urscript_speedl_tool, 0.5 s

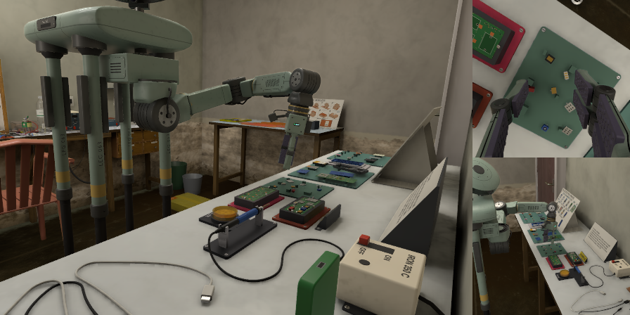R 164 203 929, -15 99 1, 10 0 100, 56. Base. Camera 289, 1 21 98, 100 -3 0

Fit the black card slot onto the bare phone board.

speedl(in_tool([0.028, -0.021, 0.069, -0.08, -0.25, 1.02]), a=5)
rq_move(211)
set_base([0.000, 0.000, 0.000])
